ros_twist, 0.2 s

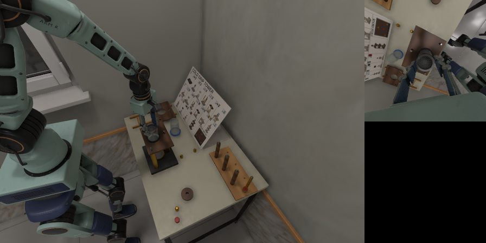R 382 121 261, 0 0 -100, -64 -77 0, 54. Base. Camera 424 -428 874, 12 66 -74, 97 -23 -4

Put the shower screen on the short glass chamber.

twist: {linear: {x: 0.000, y: 0.000, z: 0.000}, angular: {x: 0.00, y: 0.00, z: 0.00}}
gripper: {position: 0.072}
cmd_vel: {linear: {x: 0.000, y: 0.000}, angular: {z: 0.00}}
